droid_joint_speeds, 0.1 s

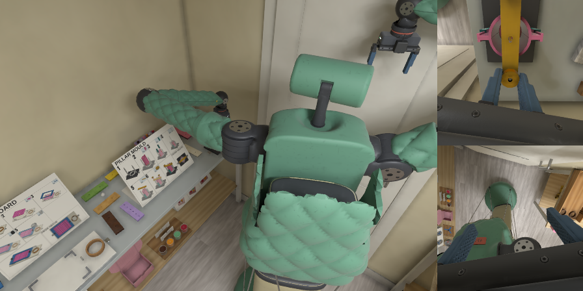R joints 11 132 37 135 151 -87 54, 347 -235 782, 0 0 -100, 0 -100 0, 110. L joints 82 64 -108 100 -99 66 0, 715 456 135, -1 0 -100, 63 77 0, 25. Torso joints 877. Base. Camera -651 135 1289, 70 18 -69, 21 -98 -4

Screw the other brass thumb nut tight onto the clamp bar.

[-0.01, 0.00, -0.01, 0.03, -0.02, 0.03, 0.01, 0.00, 0.00, -0.02, -0.04, -0.02, -0.01, -0.04, -2.06, 1.00, 0.017, 0.000, 0.000, 0.00]
